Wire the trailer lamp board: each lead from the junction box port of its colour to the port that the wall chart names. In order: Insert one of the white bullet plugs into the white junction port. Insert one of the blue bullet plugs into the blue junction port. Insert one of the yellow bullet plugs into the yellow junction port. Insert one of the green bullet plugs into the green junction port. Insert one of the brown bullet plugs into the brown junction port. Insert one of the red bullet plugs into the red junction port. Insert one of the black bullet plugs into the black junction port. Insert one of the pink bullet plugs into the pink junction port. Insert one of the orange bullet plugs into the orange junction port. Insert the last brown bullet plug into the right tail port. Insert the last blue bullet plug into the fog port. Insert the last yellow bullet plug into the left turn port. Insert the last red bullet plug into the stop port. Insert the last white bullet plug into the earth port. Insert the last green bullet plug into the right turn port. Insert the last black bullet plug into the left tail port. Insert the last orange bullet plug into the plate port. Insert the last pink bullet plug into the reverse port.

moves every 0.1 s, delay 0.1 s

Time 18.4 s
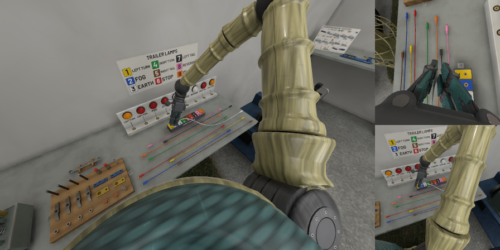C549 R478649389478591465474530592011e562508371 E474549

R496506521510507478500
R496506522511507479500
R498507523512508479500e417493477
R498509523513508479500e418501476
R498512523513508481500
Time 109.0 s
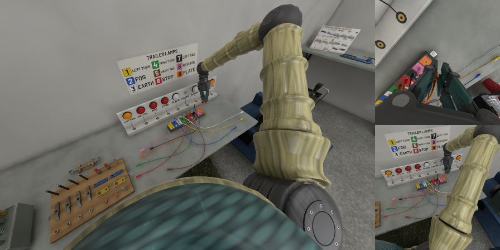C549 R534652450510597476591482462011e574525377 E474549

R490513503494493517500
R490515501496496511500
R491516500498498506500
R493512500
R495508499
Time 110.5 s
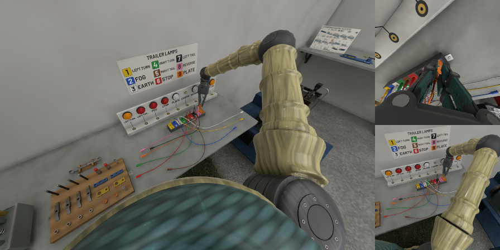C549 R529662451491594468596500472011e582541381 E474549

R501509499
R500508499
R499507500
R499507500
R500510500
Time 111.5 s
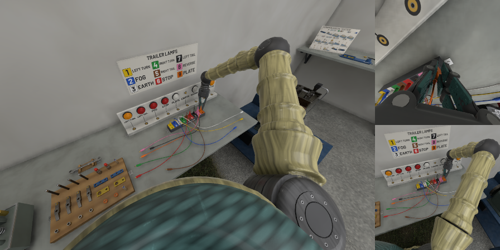C549 R530669451489594467596501472011e581547383 E474549

hold
hold
hold
hold
R500505500
R500501500502500499511
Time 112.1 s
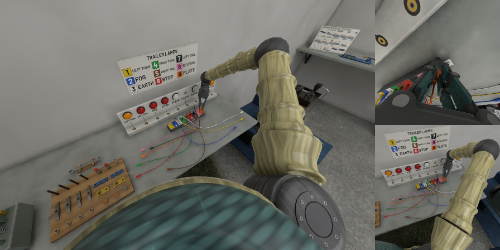C549 R530669451490594467596501473011e581547383 E474549

R500500500
R499499500501500500500
hold
R500498499
R500494499
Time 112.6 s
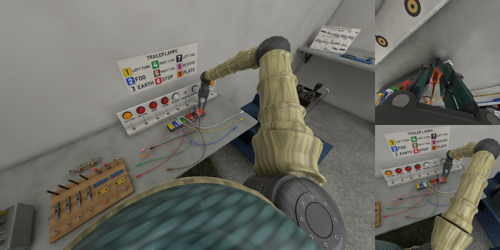C549 R530669451490594468596501473022e581546383 E474549

R500489500
R500480499500502500500e509491495
R501473498499505501500
R504468498498510502500
R506469497497516503500
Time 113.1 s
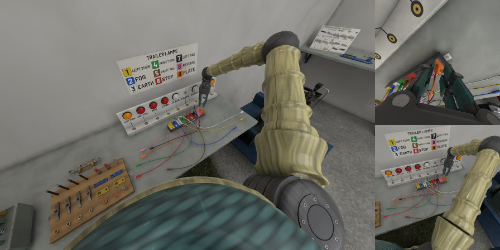C549 R530660450487594468594502467022e585542380 E474549

R507473495496521504500
R509476493496525506500
R510477492496526507500
R510478491496526508500
R508480489497526509500
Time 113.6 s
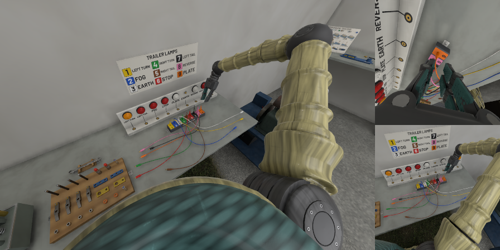C549 R535646447465589473571507430022e601535372 E474549

R506483487497526510500
R501487481495526509500
R495492475493526508500
R489496468491525507500
R484499462490525506500
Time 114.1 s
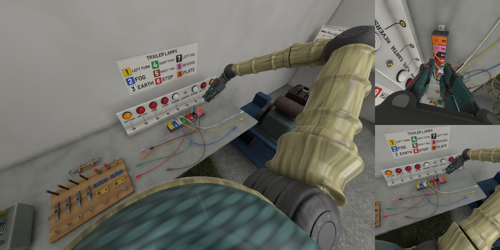C549 R536640439442581488532508406022e624534357 E474549

R480500458489525505500
R478500456487524504500
R475500453485523504500
R473500450484523503500
R471500447483522502500
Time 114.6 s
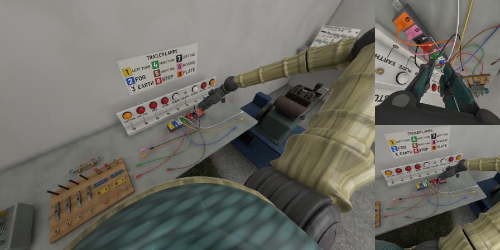C549 R524640413432573501481483403022e633528346 E474549

R470500446483521502540
R471502447482520502500
R473504449480519502500
R475507453479519502500
R476509456479519503500
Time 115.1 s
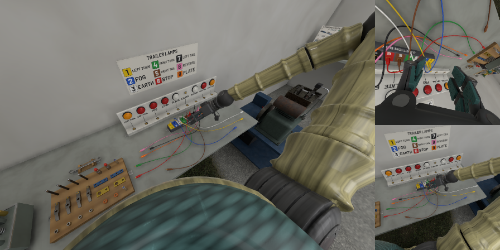C549 R508641385430571504447452430062e626516346 E474549

R477510459479518503500
R479510462479517503500
R480510466478517503500
R481509470478516503500
R481509474478516504500
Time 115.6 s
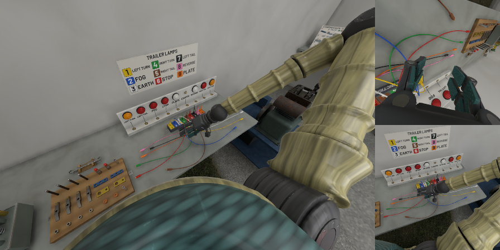C549 R497647364427569500433429476062e623522352 E474549

R482508477477516504500
R484508479477515504500
R484508479477515504500
R484507480477515505500
R486506481477514505500
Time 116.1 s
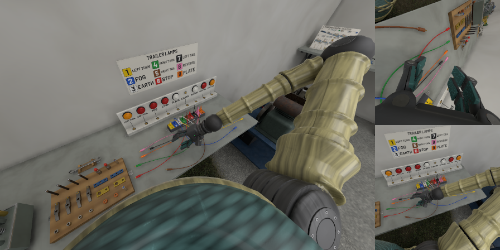C549 R487652351422562494439426529062e626540358 E474549

R488506484478513505500
R489506487479512505500
R491506489481510505500
R493505490484509504500e508532496
R494505491486508503500
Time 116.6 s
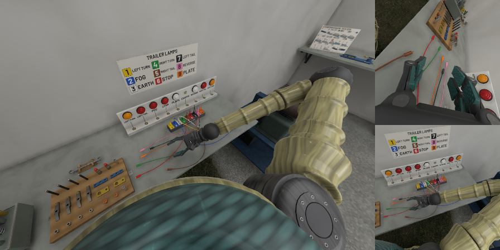C549 R481656343416553489455442568062e632563358 E474549

R494506492487508503500
R496506494488507503500
R498506495489506503500
R498506495490506503500e508525491
R498506494490506503500e507524491
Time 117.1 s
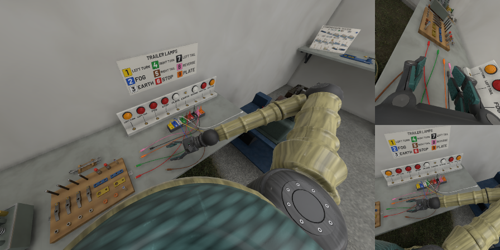C549 R478659339412546489468458585062e636578355 E474549

R499506493490506502500
R500505493491505502500
R500505492492505502500
R500505492492505502500
R500505492493505502500
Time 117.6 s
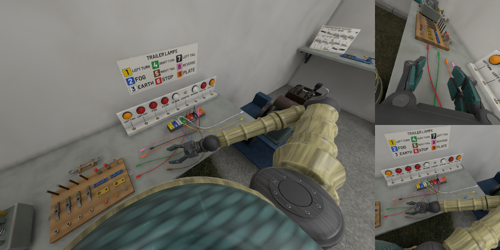C549 R478662335409541491478473594062e640590350 E474549

R500505492493505502500
R500506491492505502500e506517490
R500506491492505502500e505516490
R500505491492504502500e506517488
R500505490492504502500
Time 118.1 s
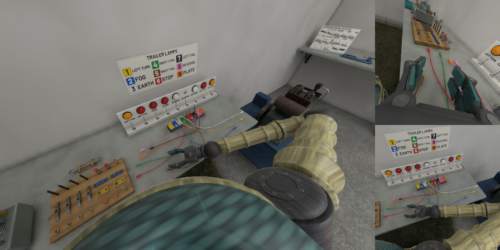C549 R478665331407537493487485598062e643600344 E474549

R500505490493505502500
R501505489493505501500
R501504490494503501500
R500501494497502501500
hold
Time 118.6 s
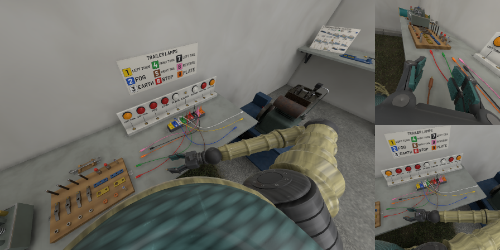C549 R479668325406534496495499600062e646610337 E474549

hold
hold
hold
R499504499500499500460
R497509499500499500460
R496514499500499500460
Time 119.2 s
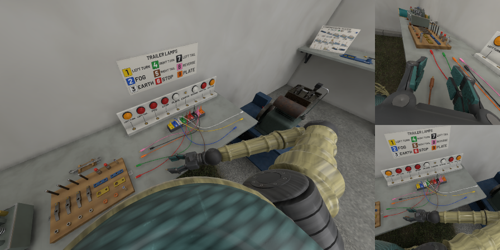C549 R479669325406533496495499600048e646611336 E474549

R496518498500498500480
R497518499
R498514500
R499510499
R499505499
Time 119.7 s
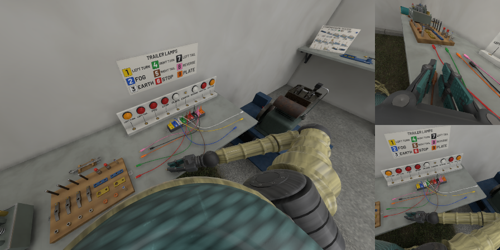C549 R477678324406533494493499600017e644617336 E474549

R500502500
hold
R500500500
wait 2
R499501500
R500502500
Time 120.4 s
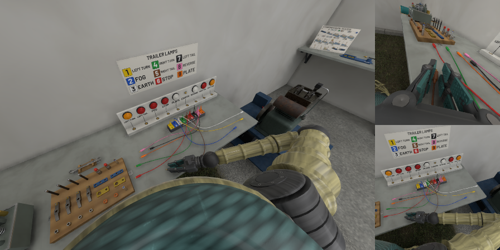C549 R477679324406533494493499600017e644618335 E474549

hold
hold
hold
R499501499
R498500499500500499483
hold
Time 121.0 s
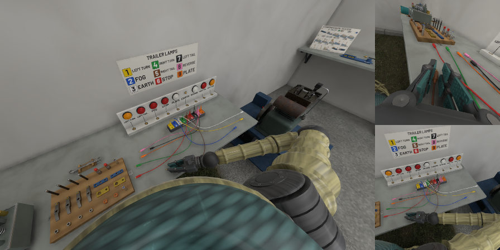C549 R477679324406533494493499600016e644619335 E474549

hold
hold
hold
R501496500
R502491501
R504485505504499500500
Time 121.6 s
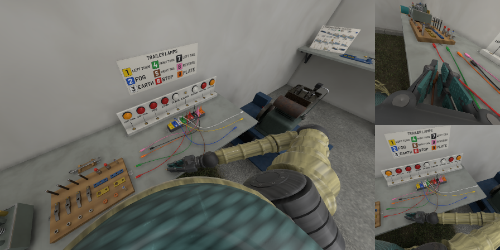C549 R477678324406534494493499600011e643618336 E474549

R505481510507498499500
R505482514509497498500
R505486515510497498500
R504488515511497498500
R504488515512497498500
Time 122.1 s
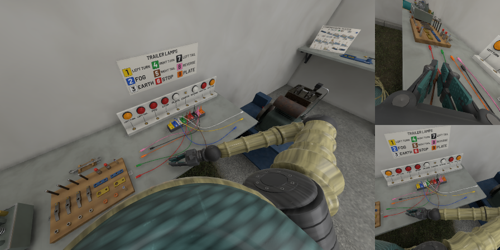C549 R480670330407536495489487599011e645605340 E474549

R504489515512497498500
R504491515512497498500
R504492515512496498500
R504492515512496498500
R504492514512497498500
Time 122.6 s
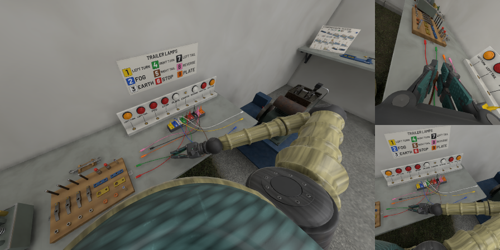C549 R482664338409540498483465592011e645593344 E474549

R504492513511497497500
R505491512511497497500
R505491513512496497500
R505492513511496498500
R505492513510497498500
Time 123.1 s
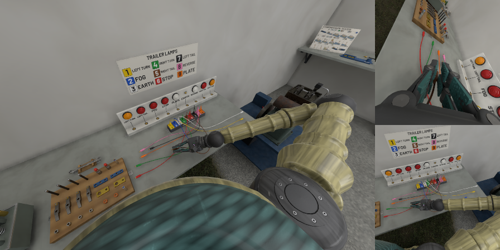C549 R485659346410544502475447581011e645582345 E474549

R505492512510497498500
R505491511511496498500
R505491511510496498500
R505492511510497497500
R505492511510497497500
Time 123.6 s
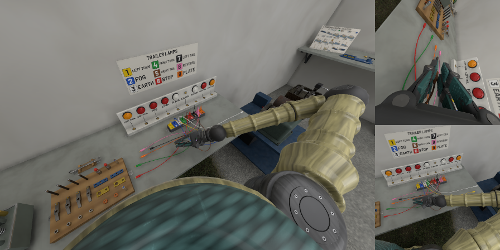C549 R488655352411546504469434568011e646573345 E474549

R505491512510496498500
R505490513510495498500
R506490513511496497500
R506490513511496497500
R507490515511495497500
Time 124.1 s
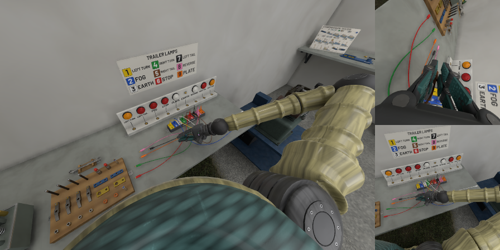C549 R492650359413549508460423550011e645562344 E474549

R509489520513494497500
R510487523514494496500
R512487525514493495500
R517489533517492494500
R522492544519491493500
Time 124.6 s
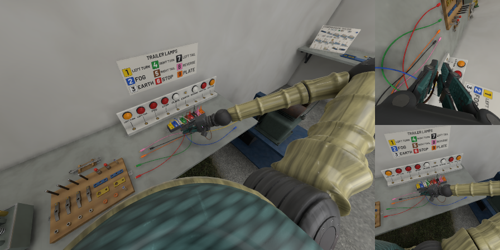C549 R497643371416553510451417525011e644547343 E474549

R525496549519490492500
R527499552517491492500
R527501554515492492500
R527501554514492492500
R527501555512493492500
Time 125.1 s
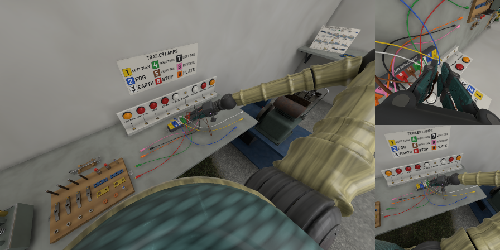C549 R512641398421560514439422488011e642537341 E474549

R527501556511494493500
R528501556510495493500
R528501556509496494500
R527500556509496493500
R526501555509497492500
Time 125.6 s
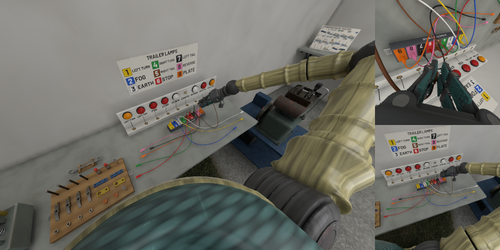C549 R528642429427567518432435465011e638537345 E474549

R525500554508498491500
R524499552508498488500
R521498549509498484500
R517499546509497480500
R512501541508497477500
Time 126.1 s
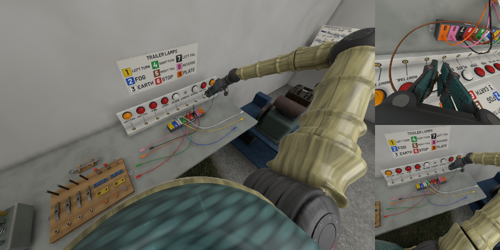C549 R542642458441577524424456452011e625533355 E474549

R507504537507497476500
R502512535505497478500
R497521531502497481500
R494531527500499485500
R494535523499500490500
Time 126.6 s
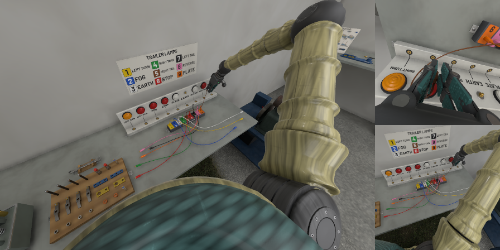C549 R546646479472592529418493444011e593523371 E474549

R497534516499501495500
R497526508499501498500
R497515503
R497508500
hold
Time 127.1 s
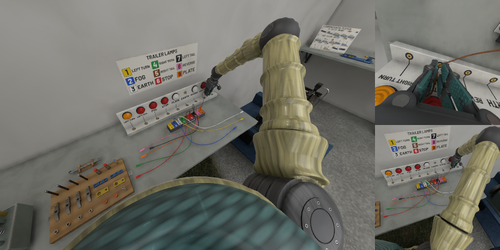C549 R544661487482595527417500444011e578533379 E474549

hold
hold
hold
hold
hold
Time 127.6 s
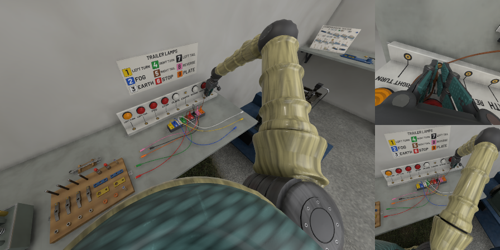C549 R544662487482594527417500444011e578534380 E474549

R500500500
R505502500
R509504500
R507506500
R501507500
